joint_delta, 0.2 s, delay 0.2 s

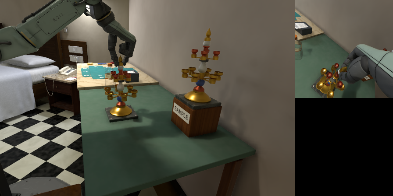R joints -23 -5 132 8 -90 -1, 441 212 246, -5 10 -99, 88 47 0, 5, tips 17 39 149, 21 72 150, 8 54 76, -14 51 68. Torso joints 665. Base. Camera 493 -496 366, 9 93 -37, 100 -8 5

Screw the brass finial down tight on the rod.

R500500500499500501503t499497500i499502500m500500500r500500500 B500500500
